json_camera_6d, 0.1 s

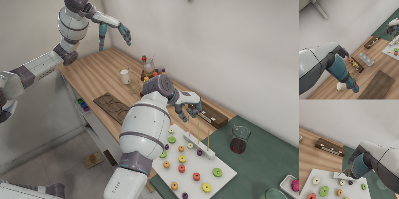R 174 76 862, 20 76 61, 93 -35 14, 10, tips 21 36 153, 23 79 155, 8 54 93. L -174 -274 990, 11 79 60, -94 28 -19, 119, tips 21 14 152, 30 -130 154, 6 -130 154. Base. Camera 756, -11 -79 -60
{"right": {"position": [0.174, 0.076, 0.862], "rotation": [-0.322, -0.540, 0.778, 0.925, -0.354, 0.137], "gripper": 0.010, "thumb": [0.021, 0.036, 0.153], "index": [0.023, 0.079, 0.155], "middle": [0.008, 0.054, 0.093]}, "left": {"position": [-0.174, -0.274, 0.990], "rotation": [0.320, 0.544, -0.776, -0.941, 0.276, -0.195], "gripper": 0.119, "thumb": [0.021, 0.014, 0.152], "index": [0.030, -0.130, 0.154], "middle": [0.006, -0.130, 0.154]}, "base": [0.000, 0.000, 0.000]}

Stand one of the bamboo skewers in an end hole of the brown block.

{"right": {"position": [0.174, 0.075, 0.862], "rotation": [-0.321, -0.540, 0.778, 0.925, -0.354, 0.137], "gripper": 0.005, "thumb": [0.021, 0.041, 0.153], "index": [0.023, 0.075, 0.155], "middle": [0.008, 0.054, 0.092]}, "left": {"position": [-0.174, -0.274, 0.990], "rotation": [0.320, 0.544, -0.776, -0.941, 0.276, -0.195], "gripper": 0.119, "thumb": [0.022, 0.014, 0.152], "index": [0.030, -0.130, 0.154], "middle": [0.006, -0.130, 0.154]}, "base": [0.000, 0.000, 0.000]}
